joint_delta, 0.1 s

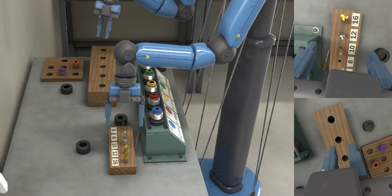R joints 16 -5 129 15 -109 -66, 424 -257 253, 30 17 -94, 81 -56 16, 23. L joints -14 15 86 -15 -97 72, 541 156 144, 12 23 -97, 87 -50 -1, 94. Torso joints 837. Base. Camera 1051 1127 947, -44 -72 -54, -87 50 4

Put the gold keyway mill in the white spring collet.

R497500501497501502500 L483515453498519568500 B500500500
